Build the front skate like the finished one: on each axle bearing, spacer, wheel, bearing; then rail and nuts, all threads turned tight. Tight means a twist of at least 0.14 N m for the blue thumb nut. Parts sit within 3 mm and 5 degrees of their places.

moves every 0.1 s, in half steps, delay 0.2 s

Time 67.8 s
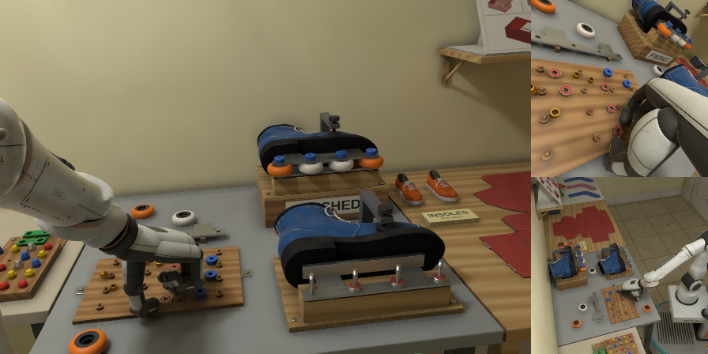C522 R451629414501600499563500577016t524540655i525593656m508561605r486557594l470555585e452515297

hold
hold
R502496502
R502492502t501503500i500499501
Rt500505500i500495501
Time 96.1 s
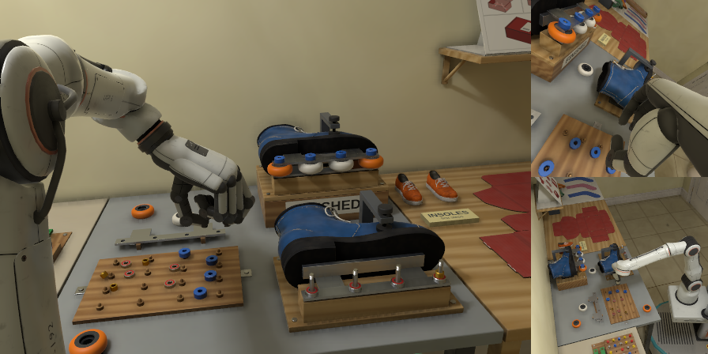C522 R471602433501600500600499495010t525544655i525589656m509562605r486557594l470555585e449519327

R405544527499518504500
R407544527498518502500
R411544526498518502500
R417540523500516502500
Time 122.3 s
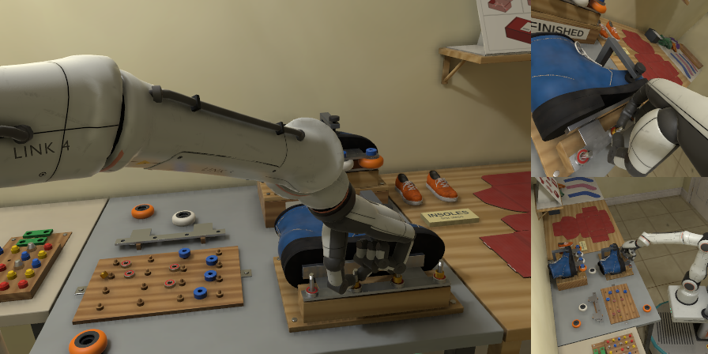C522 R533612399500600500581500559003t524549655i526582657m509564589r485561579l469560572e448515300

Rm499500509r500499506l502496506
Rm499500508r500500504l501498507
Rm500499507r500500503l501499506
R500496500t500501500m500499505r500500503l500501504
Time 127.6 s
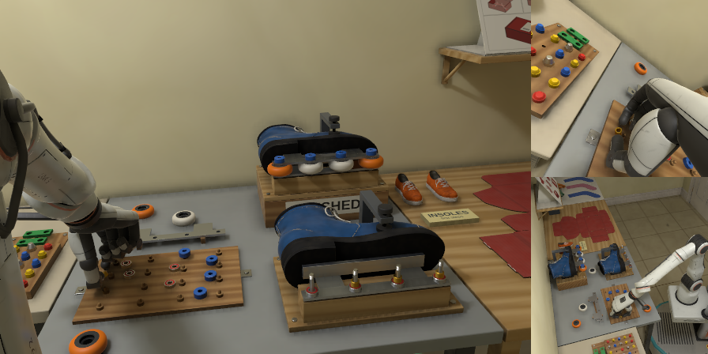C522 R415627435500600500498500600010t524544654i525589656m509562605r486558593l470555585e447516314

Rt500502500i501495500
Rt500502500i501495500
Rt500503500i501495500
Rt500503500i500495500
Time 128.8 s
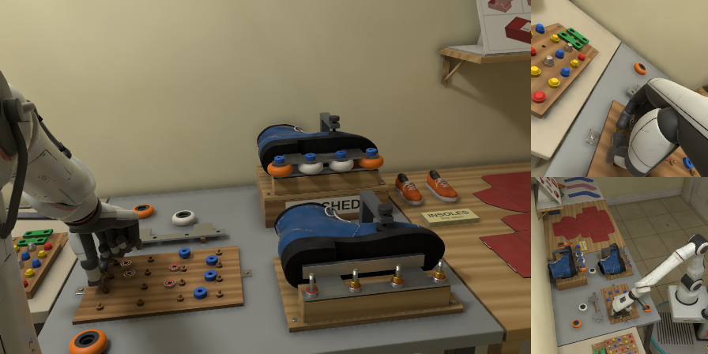C522 R415627435500600500498500600000t524551654i526579656m509562601r486557590l470556581e447516314

R493500497t500502499i500498499m500500499r500501498
Rt500501500i500499500m500500501r500500501l500500501
Rt500499500i500501500m500499502r500499503l500500502
Rt500498500i500502500
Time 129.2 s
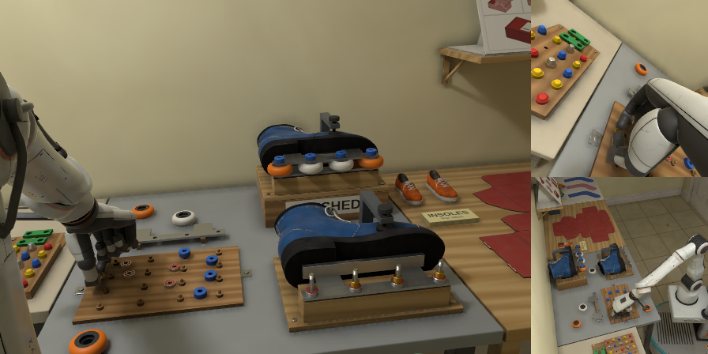C522 R414627435500600500498500600000t524551655i526579657m509562596r486558586l470557578e447516314

Rt500497500i500503500m500500501
Rt500492500i499509500m500500503r500500503l501500502
Rt500495500m500500503l500500502
Rm500500503r500500503l500500502
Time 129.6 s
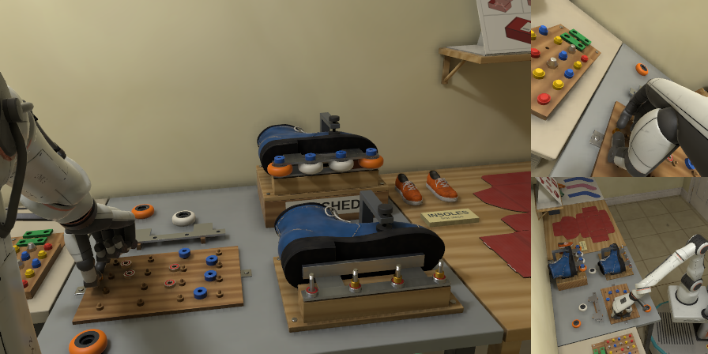C522 R413627435500600500498500600000t524550655i526581657m509561598r486557588l469557580e447516315

Rm500500503r500500503l500500502
Rm500500503l500500502
Rm500500503
Rm500501502l501499501
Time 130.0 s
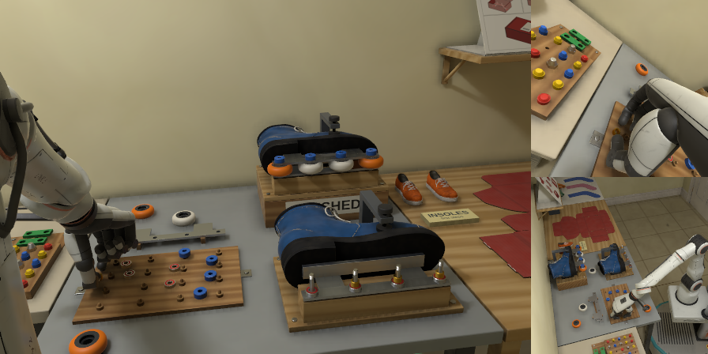C522 R413627435500600500498500600009t524544655i525589657m509561602r486557593l469556583e447516315

Rl501499501
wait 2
R498498500
R496498503t500503500i500497500
Rt500505500i500495500
Ri500495500
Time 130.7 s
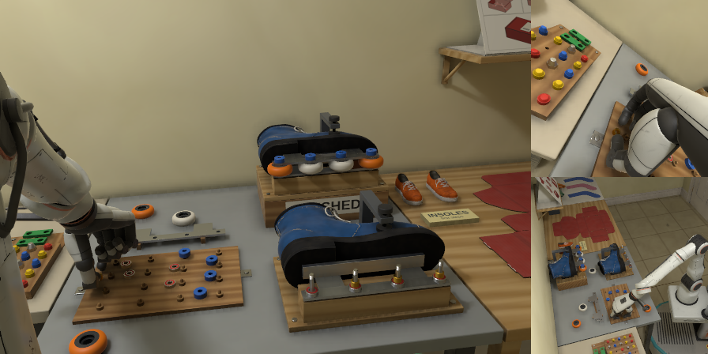C522 R413627435500600500498500600010t524544655i525589657m509562605r486557593l470555584e447516315

Rt500503500i500495500
Rt500502500i501495500
Rt500503500i501495500
Rt500503500i501494500
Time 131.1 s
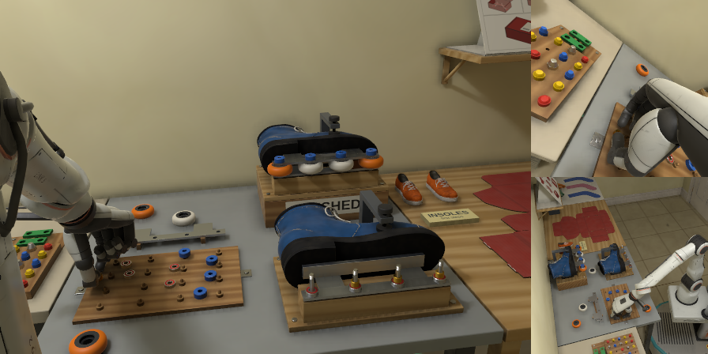C522 R413627436500600500498500600002t524549655i525584657m509562605r486557593l470555584e447516315

Rt500504500i500495500
Rt500499500i500499500
Rt501503498i501497497m500500499r499500499l500500499
Rt501506496i501493495m500500496r500500496l500500497
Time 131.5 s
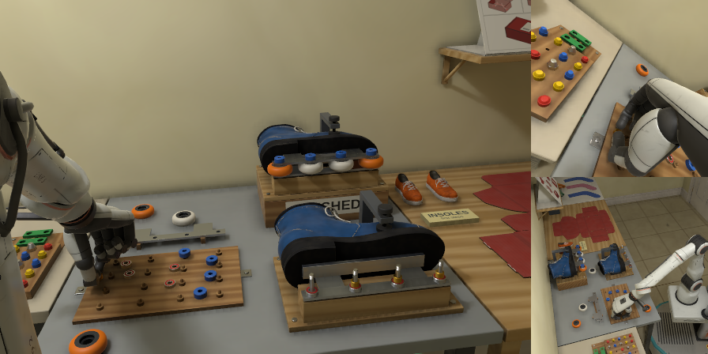C522 R413627436500600500498500600000t524551655i526579658m509562605r486557593l470555584e447516315

Rt501509495i501491495m500500495l501501496
Ri501492496m500500495r500500496l501501496
Rt502510496i502491496m500500495r500500496l501501496
Rm500500496r500500496
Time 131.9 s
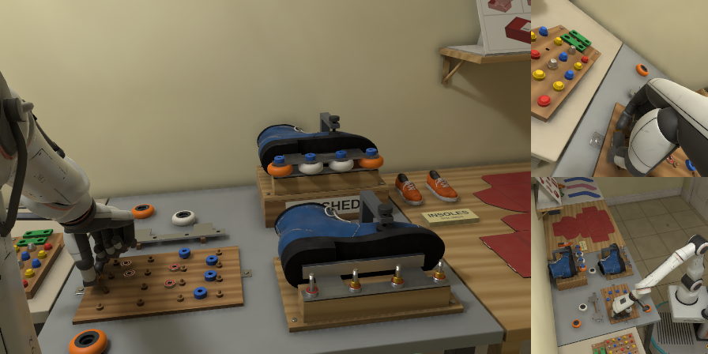C522 R413627436500600500498500600000t524551655i526578657m509562601r486557590l470556581e447516315

Rm500500496r500501496l500501497
Rt501510495m500500496r500501496l500501497
hold
R502496498m500500496r499501496l500501497
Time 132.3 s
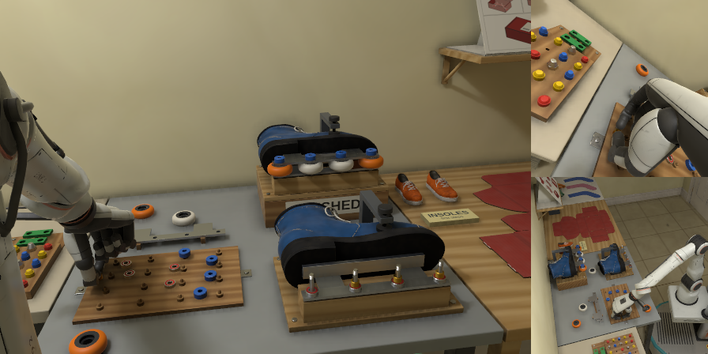C522 R413627436500600500498500600000t524551655i527578657m509562596r486557586l470557577e447516315

R502492498
R502486500m500501497r499502498l500501498
R504482499
R513472494m500502498r500502499l500501499
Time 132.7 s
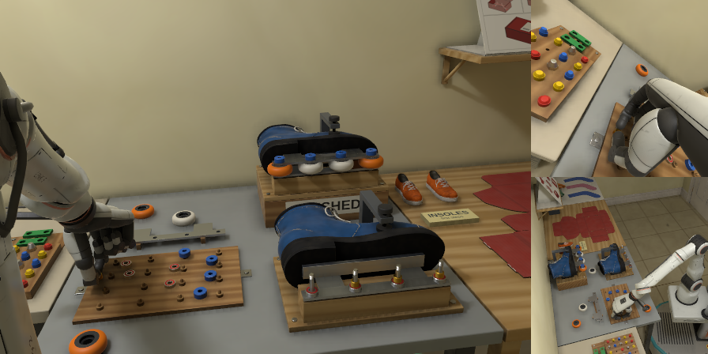C522 R413626435500600500498500600000t524551655i527578657m509562591r486558581l469559574e447516315

R526464489500502500500
R549460481500510500500r500502499
R568460473500520500500
R581456467500524500500
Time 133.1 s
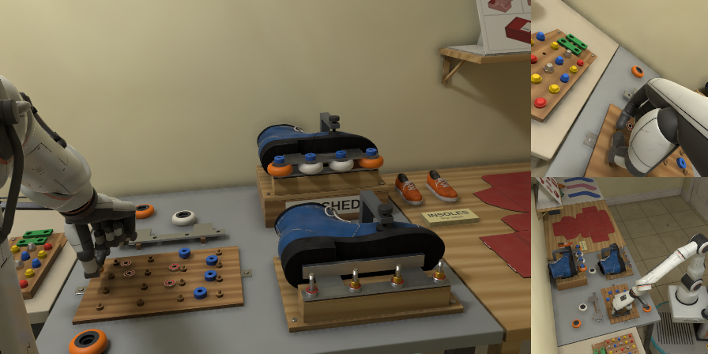C522 R415621435500600500499500600000t524551655i527578657m509564589r486560580l469560572e448516311

R587456466498526498500
R589458466498526498500
R589458466498526498500
R589456466500528498500
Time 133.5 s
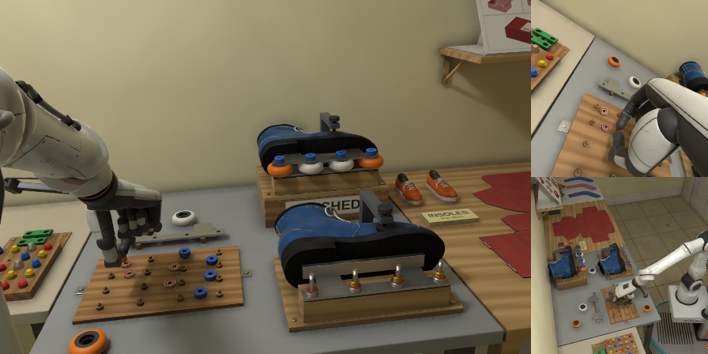C522 R432612428500600501516500599000t524551655i527578657m509564589r486561580l469560572e452515299

R589456466500528498500
R589460466497526496500
R589462466497526496500
R593468465498526498500
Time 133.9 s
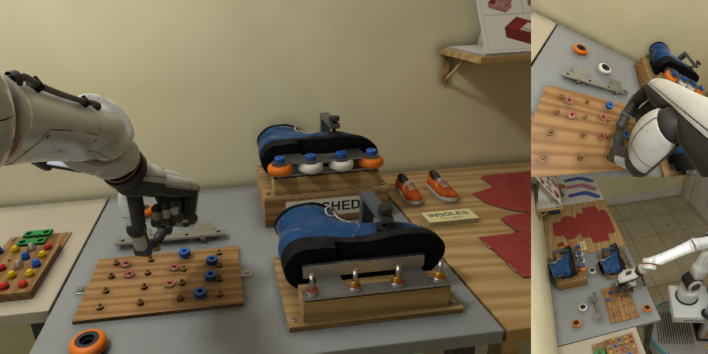C522 R451603421499600501535499594000t524551655i527578657m509564589r486561580l469560572e452517287

R597474462498528498500
R599484462497528496500
R597494464497526496500
R597500464497526496500
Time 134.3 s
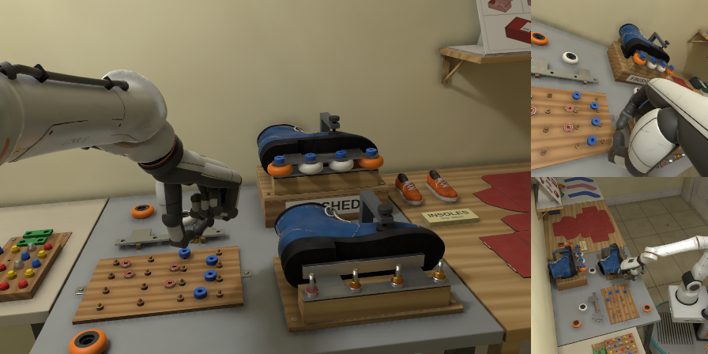C522 R470596414499600501553500585000t524551655i527578657m509564589r486561580l469560572e449518280

R597500462499528496500
R597502462499528496500
R593508465498526498500
R582514471498522498500
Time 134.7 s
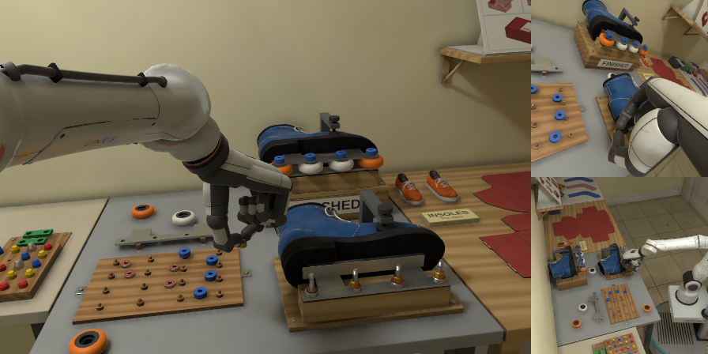C522 R491595406499600501568500573000t524551655i527578657m509564589r486561580l469560572e444519279

R569518475499518496500
R550522483499512496500
R536522487
R519514494
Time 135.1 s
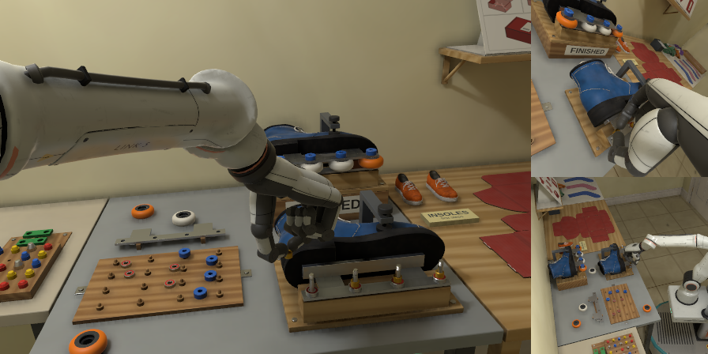C522 R508597399499600501579501561000t524551655i527579657m509564589r486561580l469560572e441518283

hold
hold
hold
R508508499
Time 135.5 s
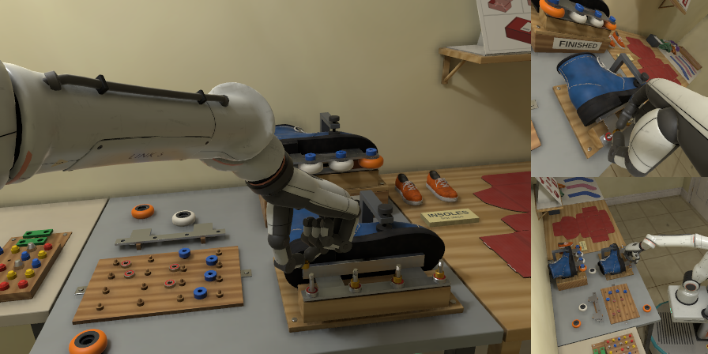C522 R513601398499600500581500559000t524551655i527579657m509564589r486561580l469560572e441518285

R514514499
R514514499
R508510501
R504510499
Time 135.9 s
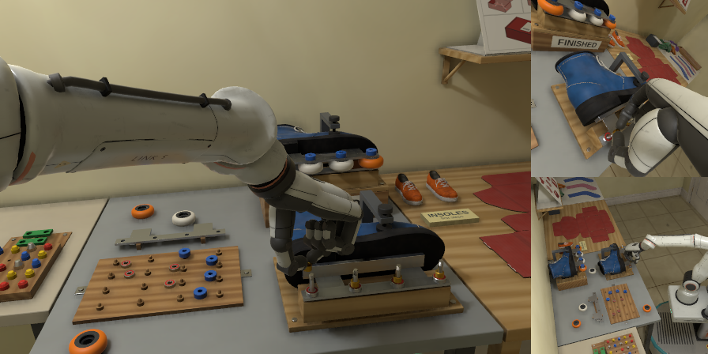C522 R514602398500600500581500559000t524551655i527579657m509564589r486561580l469560572e441517286

R504508499
R504504499
hold
hold
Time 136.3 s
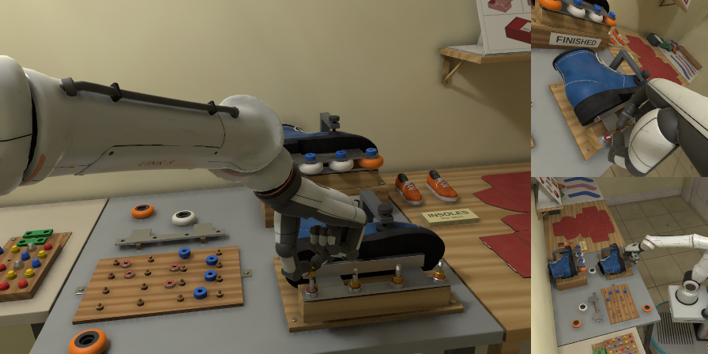C522 R515604398500600500581500559000t524551655i527579657m509564589r486561580l469560572e442517287

R500504498
R498506498
hold
R500500500
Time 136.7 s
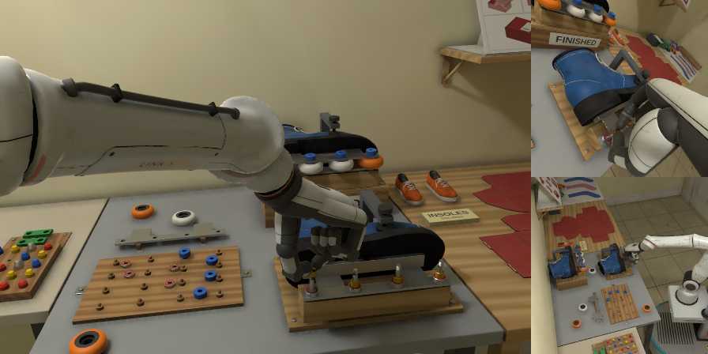C522 R516605398500600500581500559000t524551655i527579657m509564589r486561580l469560572e442517287

hold
hold
R500506500
R500512500
R500520500
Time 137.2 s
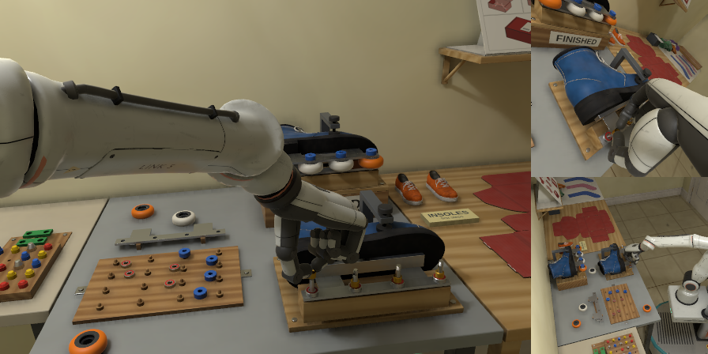C522 R515605398500600500581500559000t524551655i527579658m509564589r486561580l469560572e442517287

R500522500
R500522500
R500520500
hold
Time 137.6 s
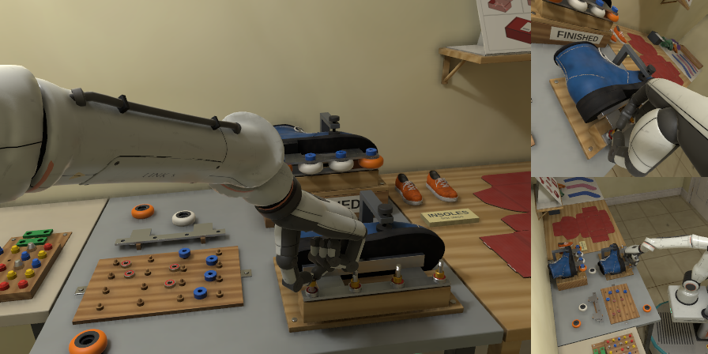C522 R515610398500600500581500559000t524551655i527579658m509564589r486561580l469560572e442517288

hold
Rt502509496
hold
Rt502507497i501493496
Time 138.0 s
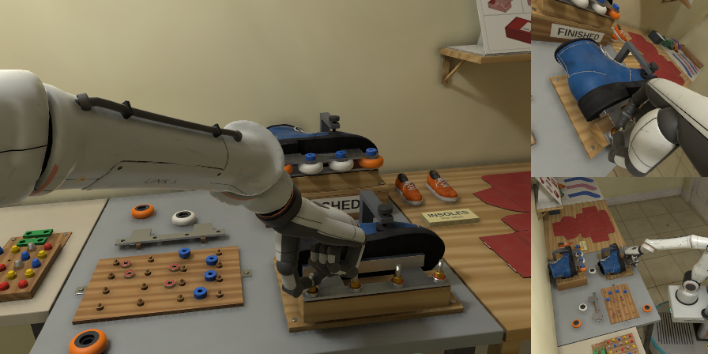C522 R515612398500600500581500559000t524551655i527579657m509564589r486561580l469560572e443517289

Rt500502499i500498499
Rt500499500i500501500
Rt500498500i500502500
Rt500497500i500503500
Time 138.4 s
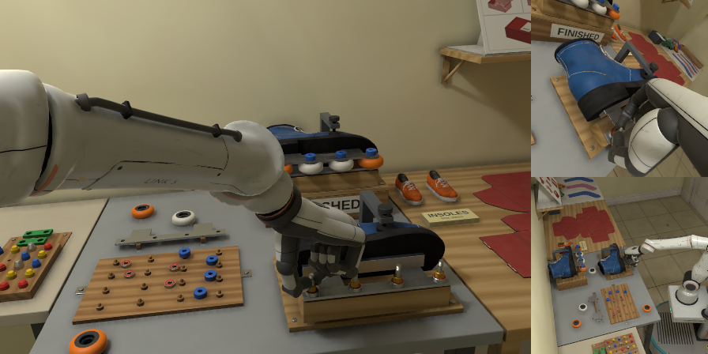C522 R515612398500600500581500559000t524551655i526579657m509564589r486561580l469560572e443517289

Rt500497500i500503500
Rt500493500i499508500m500498507r500500504l500500503
Rt500495500m500499508r500499506l501497507
Rt500498500i498506499m499499508r500495507l502495507
